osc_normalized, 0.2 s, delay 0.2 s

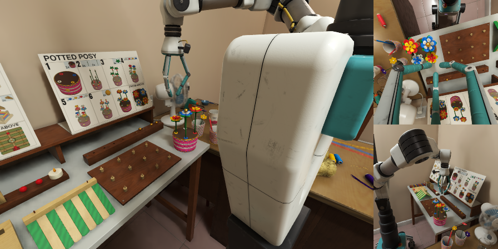R 499 -164 259, -1 0 -100, 54 84 0, 22, tips 0 -18 199, 15 9 199, -15 9 199. Base. Camera -33 245 459, 65 -61 -45, -66 -75 4

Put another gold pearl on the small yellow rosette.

[0.008, 0.003, -0.003, 0.005, 0.007, 0.011, 0.74, 0.000, 0.000, 0.000, 0.000, 0.000, 0.000, 0.000, 0.000, 0.000, 0.000, 0.000, 0.000]
